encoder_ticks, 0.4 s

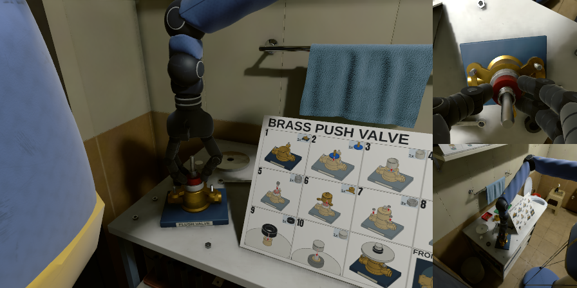R joints 87 18 -114 109 -67 -11 75, 616 17 910, 0 1 -100, -24 97 1, 29, tips 0 -26 176, 15 25 177, -15 25 178. Torso joints 878. Camera 69 -281 1276, 84 36 -42, 37 -93 -4
3035,2254,756,3283,1285,1923,2899,29,0,-26,176,15,25,177,-15,25,178,878

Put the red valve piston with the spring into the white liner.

3032,2254,754,3282,1286,1920,2899,35,0,-29,176,15,29,177,-15,29,177,878
